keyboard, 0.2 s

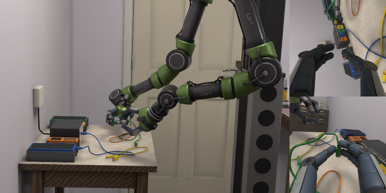R -117 435 1839, -33 15 -93, -92 -28 28, 5, tips 0 -11 145, 12 10 146, -12 12 147. L -65 399 1685, -74 25 62, 7 95 -30, 16, tips 0 17 145, 12 -16 146, -12 -16 146. Base. Camera 1347, 1 17 98, 100 -3 0

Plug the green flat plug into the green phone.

R> a7 f3 w25 i9 q6 j7 x5 L> a4 f3 s18 k3 e2 x1
